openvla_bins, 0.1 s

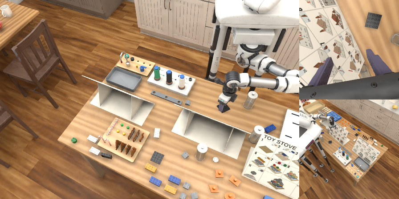R 418 27 1363, 8 56 83, 66 -66 37, 74. Base. Camera 2249, -8 -56 -82

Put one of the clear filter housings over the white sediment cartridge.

143 137 122 126 116 111 171 128 128 128
